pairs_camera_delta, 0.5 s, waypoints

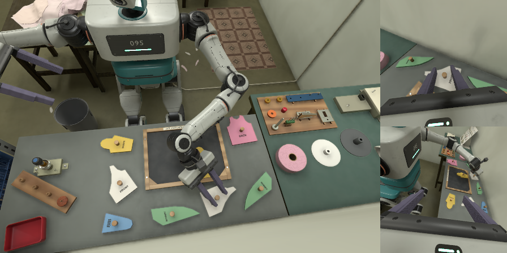R -425 -132 637, 73 27 62, 16 82 -55, 128. L 101 249 721, 52 77 36, -69 63 -36, 45. Base. Camera 805, 5 -45 -89

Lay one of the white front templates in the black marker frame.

L: position x=+0 y=+12 z=+25 rotation rx=-0.1 ry=+0.0 rz=+0.1
